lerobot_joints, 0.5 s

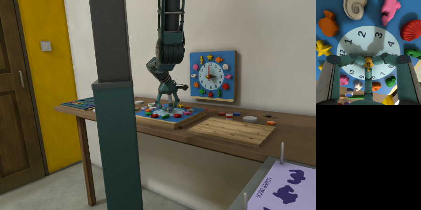R joints -96 7 77 -38 -70 -106, 107 369 36, 0 0 -100, -86 -51 0, 20, tips 0 -17 135, 16 9 136, -16 9 136. Torso joints 827. Base. Camera -71 -733 325, 11 97 -22, 99 -13 -6
{"j1.pos": -95.9, "j2.pos": 7.1, "j3.pos": 77.3, "j4.pos": -38.4, "j5.pos": -69.7, "j6.pos": -106.0, "grip.pos": 13, "thumb_x.pos": 0.0, "thumb_y.pos": -17.3, "thumb_z.pos": 135.3, "index_x.pos": 16.3, "index_y.pos": 9.4, "index_z.pos": 135.8, "middle_x.pos": -15.9, "middle_y.pos": 9.2, "middle_z.pos": 135.9, "t1.pos": 827.3, "forward.pos": 0.0, "left.pos": 0.0, "turn_left.pos": 0.0}

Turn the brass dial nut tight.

{"j1.pos": -95.0, "j2.pos": 21.9, "j3.pos": 55.5, "j4.pos": -32.3, "j5.pos": -101.3, "j6.pos": -54.0, "grip.pos": 3, "thumb_x.pos": 0.0, "thumb_y.pos": -3.4, "thumb_z.pos": 124.9, "index_x.pos": -4.6, "index_y.pos": -2.6, "index_z.pos": 118.0, "middle_x.pos": 4.9, "middle_y.pos": -2.7, "middle_z.pos": 118.1, "t1.pos": 827.2, "forward.pos": 0.0, "left.pos": 0.0, "turn_left.pos": 0.0}
